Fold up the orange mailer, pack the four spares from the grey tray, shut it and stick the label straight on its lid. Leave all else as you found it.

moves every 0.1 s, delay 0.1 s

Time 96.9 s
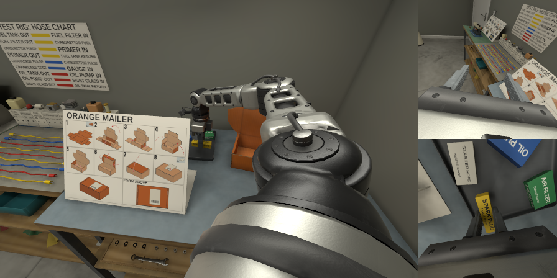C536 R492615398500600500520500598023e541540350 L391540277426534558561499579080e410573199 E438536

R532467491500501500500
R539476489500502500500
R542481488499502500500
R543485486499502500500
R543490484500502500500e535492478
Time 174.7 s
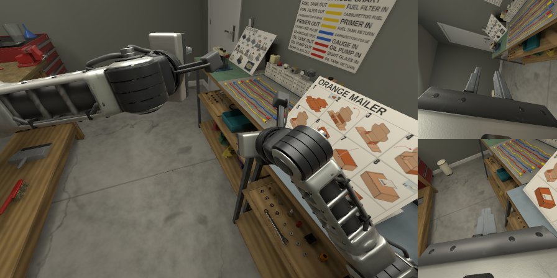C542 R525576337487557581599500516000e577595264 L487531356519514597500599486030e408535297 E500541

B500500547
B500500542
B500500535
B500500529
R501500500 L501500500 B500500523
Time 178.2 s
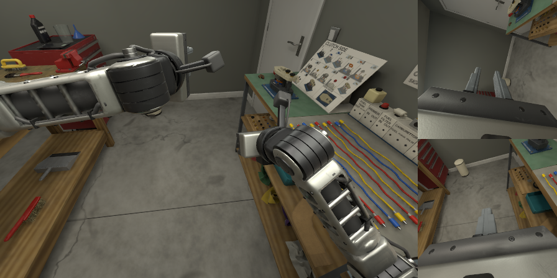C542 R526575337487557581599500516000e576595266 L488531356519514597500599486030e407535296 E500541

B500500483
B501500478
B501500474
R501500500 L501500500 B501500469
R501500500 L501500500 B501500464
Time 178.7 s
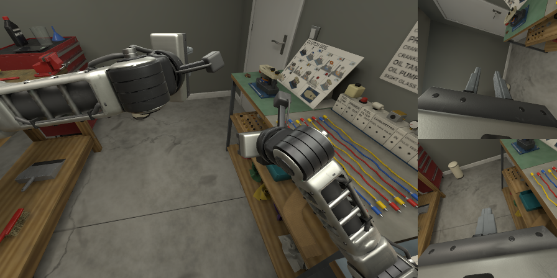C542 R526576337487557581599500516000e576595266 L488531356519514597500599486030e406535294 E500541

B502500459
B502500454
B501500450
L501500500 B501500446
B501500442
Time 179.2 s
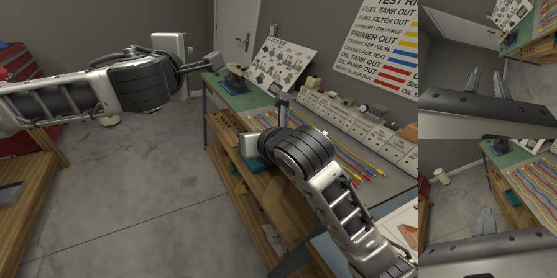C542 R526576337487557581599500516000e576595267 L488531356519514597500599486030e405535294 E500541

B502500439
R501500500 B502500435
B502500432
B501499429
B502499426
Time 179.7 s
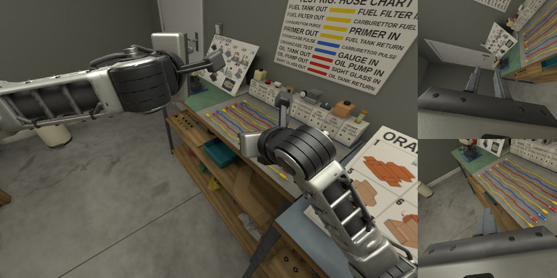C542 R526576337487557581599500516000e576595267 L488531356519514597500599486030e405535293 E500541

B502500424
B502500422
L500500500 B502500420
B502500418
B502500417
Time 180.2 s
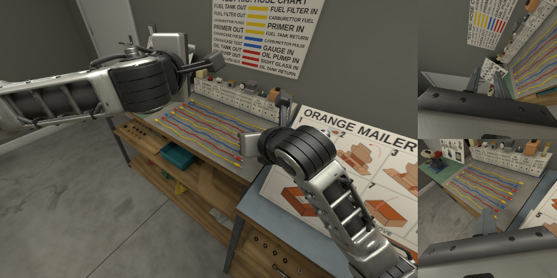C542 R526575337487557581599500516000e575595267 L488531356519514597500599486030e405535293 E500541

B502500416
B502500416
B502500416
B502500416
B502500416
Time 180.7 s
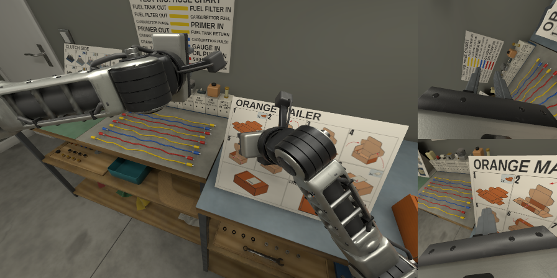C542 R526576337487557581599500516000e575595267 L488531356518514597500599486030e405535293 E500541

B502499417
B502499418
B502500419
B502500421
B502500423
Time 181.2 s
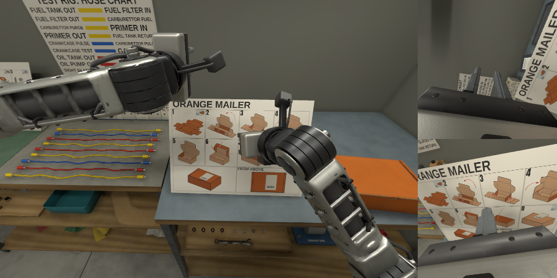C542 R526576337487557581599500516000e575595267 L488531356518514597500599486030e405535293 E500541

B502500426
B502500428
B502500431
B501500434
B501500438
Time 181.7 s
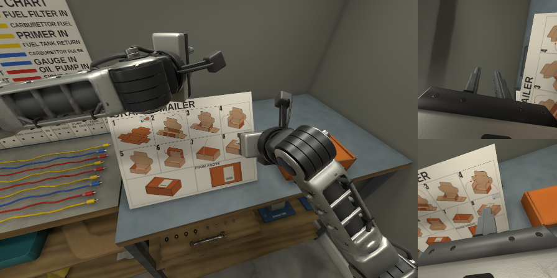C542 R526576337487557581599500516000e576595267 L488531356518514597500599486030e405535293 E500541

B501500441
B502500445
L499500500 B502500449
B501500454
R499500500 B501500458
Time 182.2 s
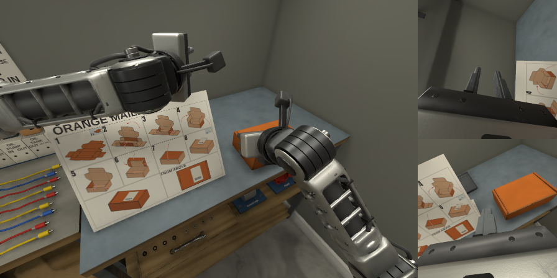C542 R526576337487557581599500516000e576595266 L488531356518514597500599486030e406535294 E500541

B501500462
B501500467
B500500473
L499500499 B500500478
B501500482
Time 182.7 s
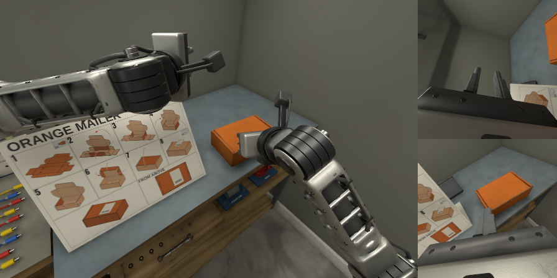C542 R526576337487557581599500516000e576595266 L488531356518514597500599486030e406535295 E500541

R499500500 L499500500 B501500487
B500500493
hold
hold
hold
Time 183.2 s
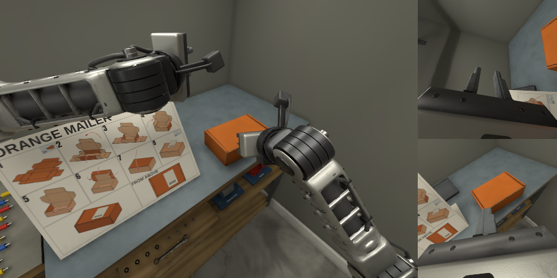C542 R526575337487557581599500516000e577595265 L488531356519514597500599486030e407535296 E500541

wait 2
E505499
E525497
E554493
E580489
E589488
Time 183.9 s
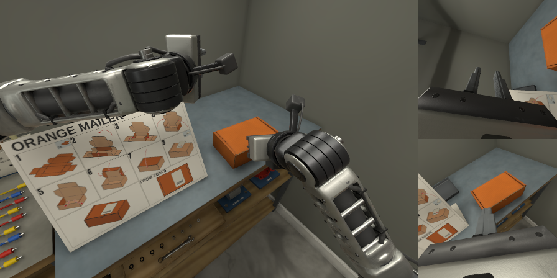C541 R536576334495557582600500507000e580595258 L500531356527514595499599486030e413535304 E505541

E575490
E547494
hold
hold
hold
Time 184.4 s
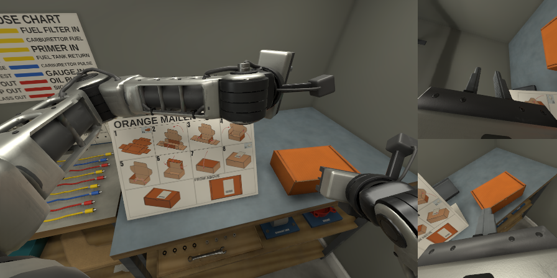C538 R570577315523557579596500472000e585596228 L544532348559514580494599487030e445536328 E525538

hold
hold
hold
L479500507500500499500
L458500513499499499500
L449500515499499498500
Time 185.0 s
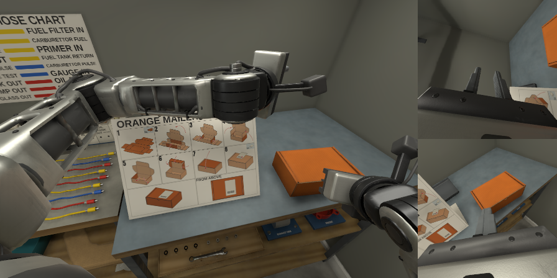C538 R571577314524557579596500471000e584596227 L538533349559514580494599487030e441537328 E526538

L451499515
L452500516499500499500
L452500516499499498500e445494472
Re500500500 L451500515499499498500e449493468
L451500514
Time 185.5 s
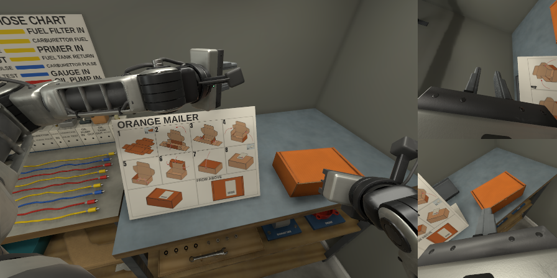C538 R571578314524557579596500471000e585596227 L511533358559513580498599485030e411537317 E526538

L452499513499500499500
L451499512499499498500
L450500510499499498500
L450500509499499498500
L450500507
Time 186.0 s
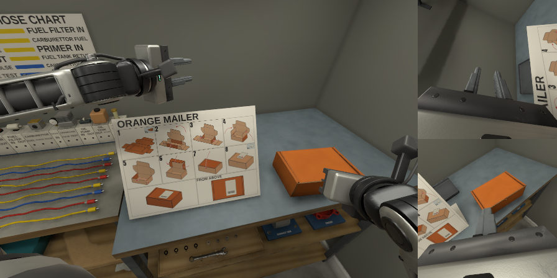C538 R571577314524557579596500471000e585596227 L484532364558513580501599484030e387533294 E526538

L450499505499500499500
L449500505499500498500
L449501505499499498500
L450501505499499499500
L450502505499499499500
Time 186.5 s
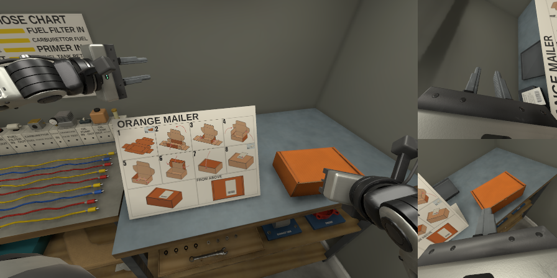C538 R571577314524557579596500471000e585596227 L456533367558513581504598482030e378526269 E526538

L452508504499499498500
L454516504e505476487
L458526503500500499500e503488495
L463534502499500498500
L471540502499499498500
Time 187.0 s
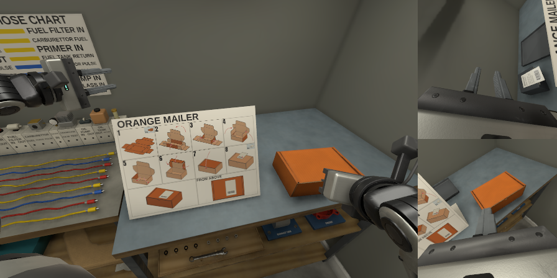C538 R571577314524557579596500471000e585596227 L430542369557512581507598481030e379512259 E526538

L478545502499499499500
L488547502499499499500
L497549503499499498500
L508549504
L516547505499499499500
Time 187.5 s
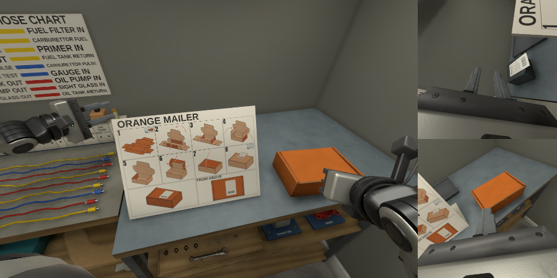C538 R571577314524557579596500471000e585596227 L423567370556511582511597479030e377522264 E526538

L521545506498499499500
L522541505
L514525503499500499500
L505508501
L500501500
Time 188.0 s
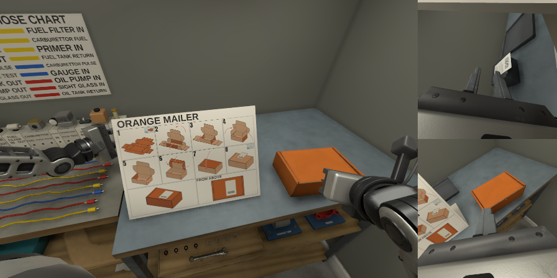C538 R571577314524557579596500471000e585596227 L432586373556511582513597478030e380532278 E526538

hold
L501502501
L506513503498498500500
L511526506497497500500
L513531509496497501500
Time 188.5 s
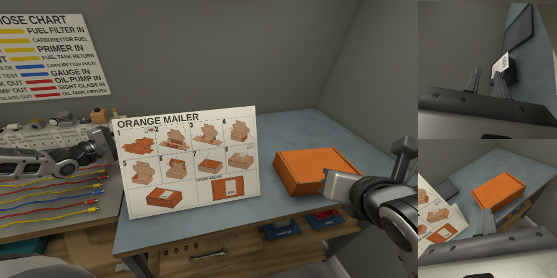C538 R571577314524557579596500471000e585596227 L433590374555513583514596476030e380533280 E526538

L513531509496497501500
L515530511
L517529515
L518520519
L517510521
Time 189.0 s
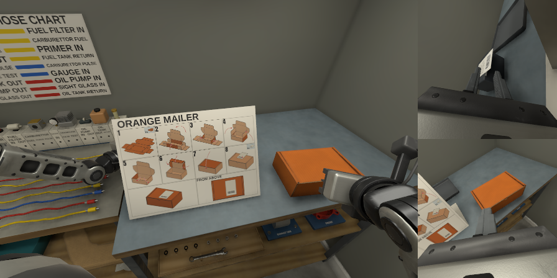C538 R571577314524557579596500471000e585596227 L442607381552517584514595472030e388540295 E526538

L513504518
L509502514
L504501508
hold
hold
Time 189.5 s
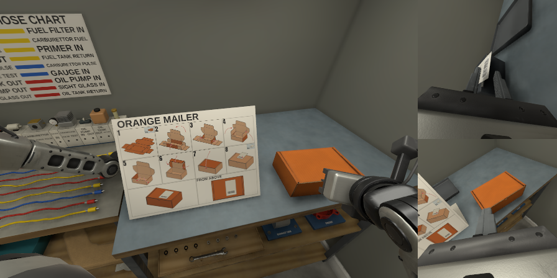C538 R571577314524557579596500471000e585596227 L447609388552517584514595472030e394544302 E526538

L500499500500500500470
L500500500
hold
hold
hold
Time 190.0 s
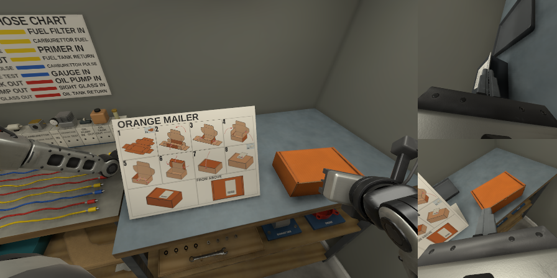C538 R571577314524557579596500471000e585596227 L447607389552515584514596475000e394544303 E526538

hold
L500507498
L501506493
L500502487
L496492481
L489480477
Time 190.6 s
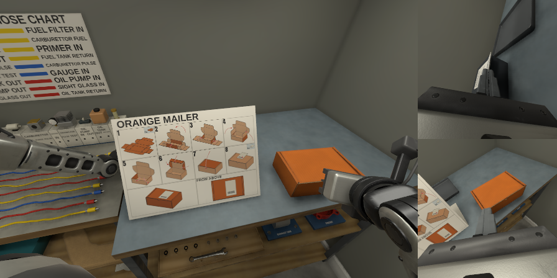C538 R571577314524557579596500471000e585596226 L447606387552515584514596475000e393544300 E526538

L479466483
L475461491499500500500
L473458493
L474460493
L484476496
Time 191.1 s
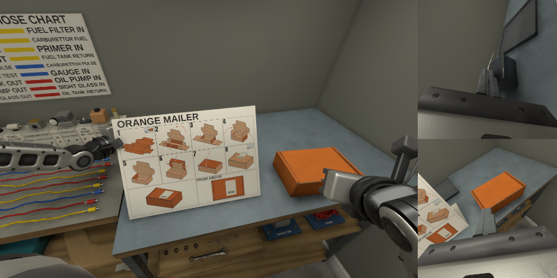C538 R571577314524557579596500471000e585596227 L436589379552517584513595472000e382534284 E526538

L495492500
hold
hold
hold
hold
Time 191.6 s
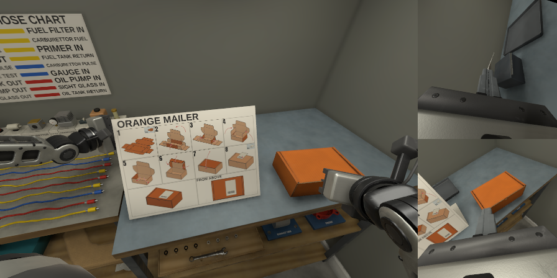C538 R571577314524557579596500471000e585596227 L432583378552517584513595472000e380531279 E526538

hold
L500500499e498503498
hold
hold
hold
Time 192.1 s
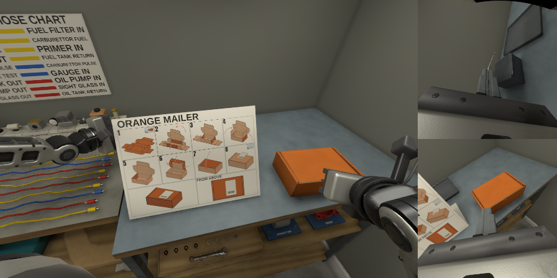C538 R571577314524557579596500471000e585596227 L432583378552517584513595472000e380532278 E526538

hold
B500500505
B500500520
B500500536
R499500500 L498501500 B500500545
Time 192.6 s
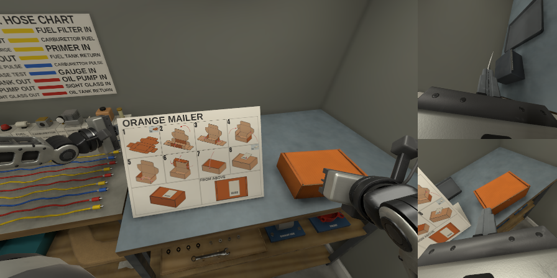C538 R571577314524557579596500471000e585596226 L432583378552517584513595472000e380532280 E526538

R499500500 B500500541
L500500500 B500500526
hold
R501500500 L502499500
R501500500
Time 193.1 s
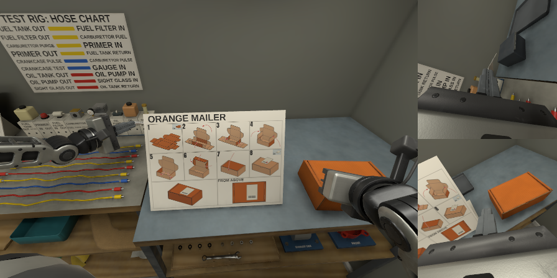C538 R570577314524557579596500471000e585596227 L432583378552517584513595472000e380532278 E526538

hold
hold
E498500
E483500
E455500
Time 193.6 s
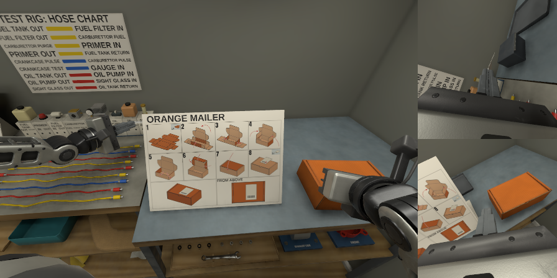C538 R570577315523557579596500471000e585596228 L431583378552517584514595472000e379532277 E526538

E424500
E403500
E401500
E420500
hold
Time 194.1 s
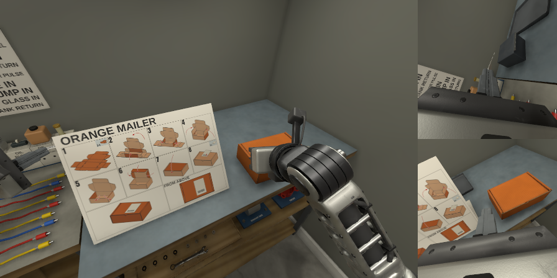C538 R528577336489557581599500514000e577596263 L375583336512517598524595480000e370532223 E501538

hold
hold
hold
hold
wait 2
L502478499
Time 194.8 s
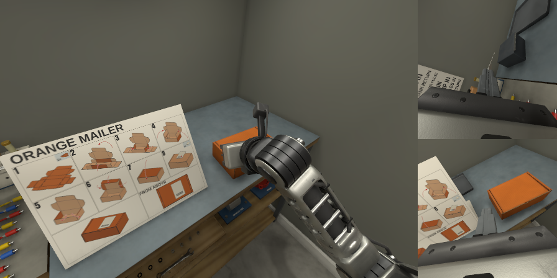C538 R515577339479557580597500525000e573596272 L364583321501517599526595483000e371532208 E494538

L504455498
L505447496
L506448497
L507449499
L511450501
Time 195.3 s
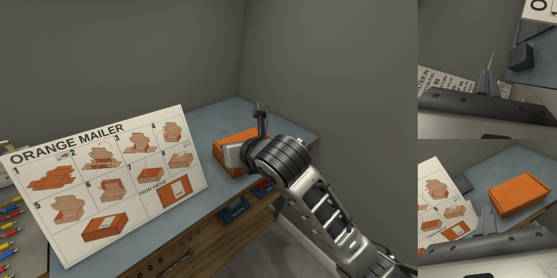C538 R515577339479557580597500525000e573596272 L366561320500517598526595483000e374527199 E494538

L519454505
L527459508
L533469512e495519506
L537478515e492520516
R505501508498499499500 L541485518500502500500e490517525
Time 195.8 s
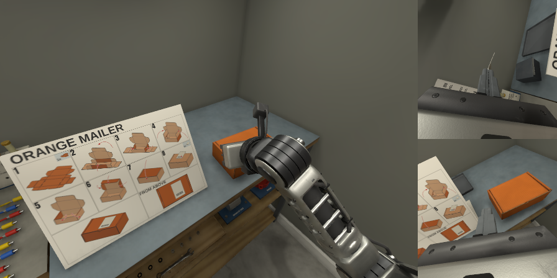C538 R515577339479557580597500525000e573596272 L378538323500518598526595483000e375526197 E494538

R513503519496497498500 L546490519500503500500e489514530
R517504524495495498500 L548494521500504500500
R517504525495495498500 L549496521500504499500
R517504525495495498500 L549496520500504499500
R518504525495495498500 L549496520500505500500
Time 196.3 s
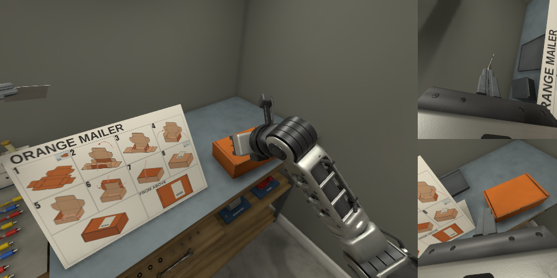C538 R521579348477563574595499531000e577592275 L403533334506518598526595481000e370532215 E494538

R518504524495495498500 L550497520500505500500
R518504524495495497500 L549498519500505500500
R517504525496495497500 L549500517500505500500
R517504525496496498500 L550501517500504500500e511500550
R518504524495496498500 L551501516500504500500
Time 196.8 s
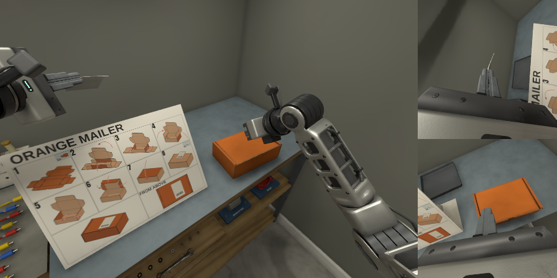C538 R531581362473571565591498540000e582586281 L430531344515518597524595479000e371534241 E494538

R518504524495495497500 L551502515499505500500
R517504524495495497500 L550504514499505499500
R517504524495496498500 L550504514500505499500
R518504524495496498500 L551504514500505500500e528501540
R518504524495495497500 L551504514500505500500e532498538
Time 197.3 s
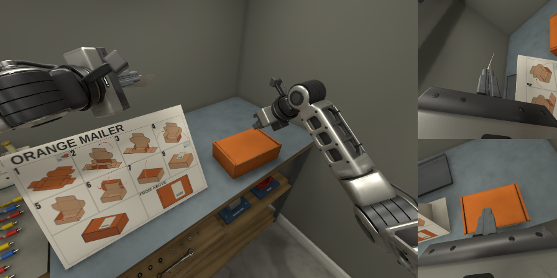C538 R541584376471578555588498548000e583578289 L459533353523518596523594476000e383536268 E494538

R517503524495495497500 L551504514500504500500
R517503524495496497500 L551504514500504500500
R518503525495496498500 L550505513500505500500
R518504524495495498500 L550506513500505499500
R512503516497497498500 L549510513500505499500e537503521
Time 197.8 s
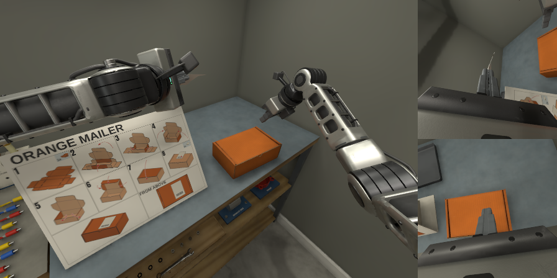C538 R551585389470585544583500556000e579565299 L487535361531518593521594474000e402536287 E494538

R505501507 L549515513499505500500
L546521512500505500500
R500500500 L543528511500505500500
L537534510500505500500
L533538508500505499500
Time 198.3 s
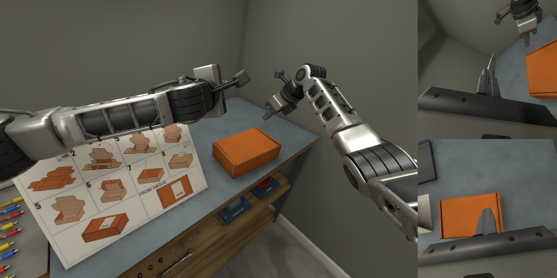C538 R554586394470586541581500559000e576559302 L513545368540519590519594472000e423542296 E494538

L530542507500504499500
L528544507500504500500e525523499
L526545506500503500500e526521498
L525545506e530525495
L525546507
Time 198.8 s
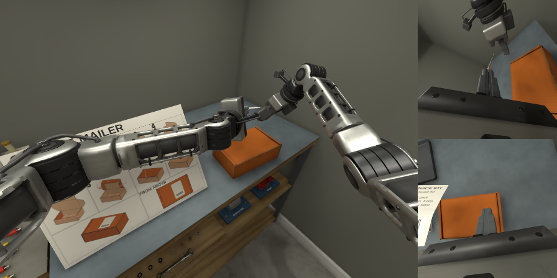C538 R554586394471586541581500558000e576559302 L531567372546519587517594471000e439554296 E494538

L525546507
L517532504
L506513501
L499503501499500500500
hold
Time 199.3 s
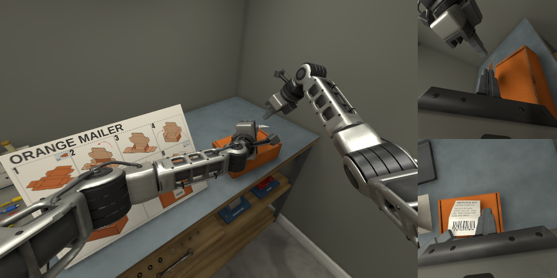C538 R554586394470586541581500558000e576559302 L541585375547518587517594471000e453564292 E494538

hold
hold
hold
hold
R500500499 L500499500
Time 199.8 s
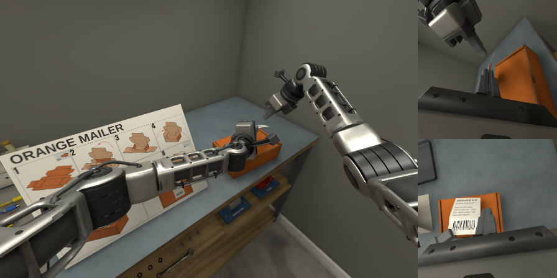C538 R554586394470586541581500559000e576559302 L541586375547519586517594470000e453564292 E494538

hold
hold
L499500501
hold
L500504500
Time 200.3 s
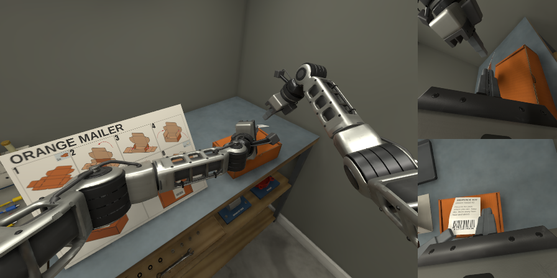C538 R554586393470586541581500559000e577559302 L541585375547519586517594470000e453564292 E494538

L500516500499502499500
R498501501 L501526499497503498500
R489506502 L501524498495501497500
R481511503 L502517497493500496500
R478514503 L502514496491500496500
